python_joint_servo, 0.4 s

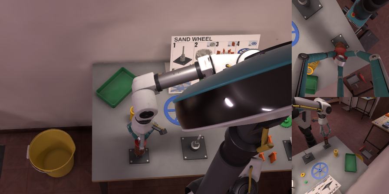R joints 134 28 -119 117 -60 69 158, 372 -22 195, 0 0 -100, -13 99 0, 27, tips 0 -20 199, 17 10 199, -17 10 200. Torso joints 312. Base. Camera -70 229 1415, 44 -25 -87, -40 -91 6
arm.servo_j([2.344, 0.481, -2.072, 2.050, -1.052, 1.209, 2.754])
arm.gripper.move(0.027)
arm.move_thumb(0.000, -0.020, 0.199)
arm.move_index(0.017, 0.010, 0.199)
arm.move_middle(-0.017, 0.010, 0.200)
torso.move(0.312)
base.move(0.000, 0.000, 0.000)

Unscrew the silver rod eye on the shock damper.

arm.servo_j([2.341, 0.484, -2.068, 2.049, -1.054, 1.212, 2.736])
arm.gripper.move(0.017)
arm.move_thumb(0.000, -0.015, 0.199)
arm.move_index(0.014, 0.007, 0.199)
arm.move_middle(-0.013, 0.007, 0.200)
